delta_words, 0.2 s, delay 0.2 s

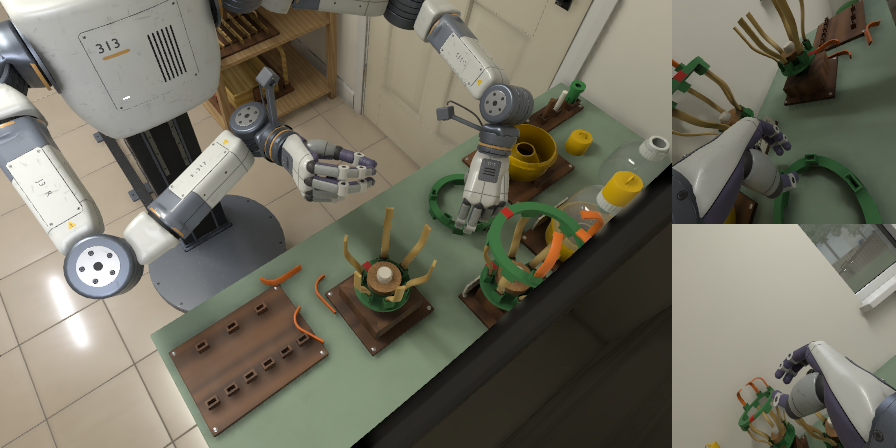R 45 529 428, 99 3 -15, -13 -33 -93, 17, tips 15 31 124, 24 62 125, 6 63 125, -10 41 66, -21 39 59. L 257 760 502, -1 100 -5, 26 5 96, 32, tips 15 -23 125, 24 -71 125, 6 -71 125, -10 -40 66, -21 -39 59. Base. Camera 812, 0 85 53, 100 0 0

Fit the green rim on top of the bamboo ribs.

R right 0 tipaway 0 open 1t500500500i500500500m500500500r500500500l501500500 L down 5 near 1 close 1t500500500i500500500m500500500r500500500l500500500 B500500500
